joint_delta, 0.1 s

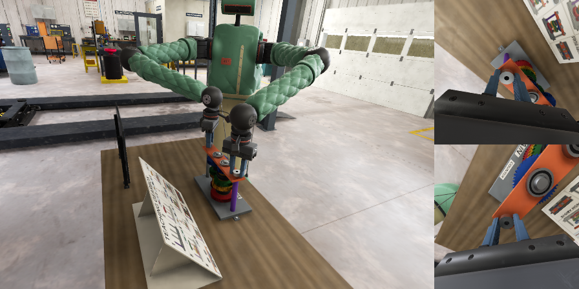R joints 86 28 -99 96 -95 79 -16, 788 -18 950, 0 0 -100, 100 -8 0, 29. L joints 94 20 -114 62 -76 71 18, 995 121 950, -1 0 -100, -36 -93 0, 28. Torso joints 751. Base. Camera 1712 136 1395, -89 -12 -43, -16 99 6

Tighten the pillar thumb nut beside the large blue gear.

R491502510501493506770494 L491503517500483509233494 T501 B500500500
